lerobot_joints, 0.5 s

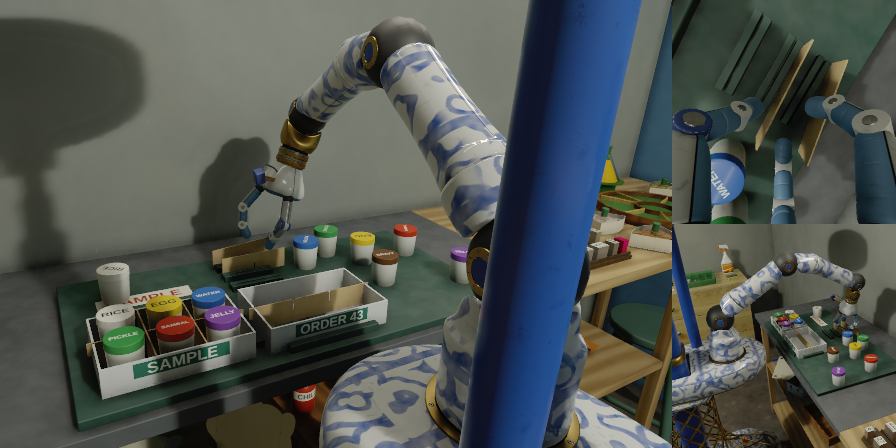R joints 8 51 4 67 21 67 -17, 639 35 82, -2 38 -93, 100 5 0, 44, tips 0 -30 146, 26 15 147, -26 15 146. Torso joints 513. Base. Camera -242 398 453, 81 -48 -34, -50 -87 4
{"j1.pos": 8.0, "j2.pos": 51.3, "j3.pos": 3.9, "j4.pos": 67.1, "j5.pos": 20.6, "j6.pos": 66.5, "j7.pos": -17.2, "grip.pos": 31, "thumb_x.pos": 0.0, "thumb_y.pos": -29.7, "thumb_z.pos": 146.4, "index_x.pos": 26.2, "index_y.pos": 15.1, "index_z.pos": 146.7, "middle_x.pos": -26.2, "middle_y.pos": 14.6, "middle_z.pos": 146.5, "t1.pos": 513.4, "forward.pos": 0.0, "left.pos": 0.0, "turn_left.pos": 0.0}

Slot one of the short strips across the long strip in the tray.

{"j1.pos": 8.1, "j2.pos": 53.4, "j3.pos": 4.2, "j4.pos": 68.2, "j5.pos": 20.8, "j6.pos": 63.5, "j7.pos": -18.3, "grip.pos": 31, "thumb_x.pos": 0.0, "thumb_y.pos": -30.1, "thumb_z.pos": 146.3, "index_x.pos": 25.7, "index_y.pos": 14.5, "index_z.pos": 146.7, "middle_x.pos": -26.4, "middle_y.pos": 14.6, "middle_z.pos": 146.4, "t1.pos": 513.4, "forward.pos": -0.1, "left.pos": 0.0, "turn_left.pos": 0.0}
